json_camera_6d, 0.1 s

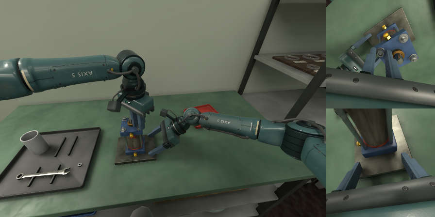R -49 146 586, -78 55 30, -12 -60 79, 85. L -84 55 479, -1 80 61, -79 -38 49, 21. Base. Camera 501, 0 -80 -61
{"right": {"position": [-0.049, 0.146, 0.586], "rotation": [-0.613, -0.579, -0.538, -0.124, -0.602, 0.789], "gripper": 0.085}, "left": {"position": [-0.084, 0.055, 0.479], "rotation": [-0.619, 0.473, -0.627, -0.785, -0.378, 0.490], "gripper": 0.021}, "base": [0.000, 0.000, 0.000]}

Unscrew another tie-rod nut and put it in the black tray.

{"right": {"position": [-0.046, 0.158, 0.593], "rotation": [-0.634, -0.569, -0.524, -0.126, -0.592, 0.796], "gripper": 0.085}, "left": {"position": [-0.084, 0.055, 0.481], "rotation": [-0.504, 0.520, -0.690, -0.864, -0.308, 0.398], "gripper": 0.010}, "base": [0.000, 0.000, 0.000]}
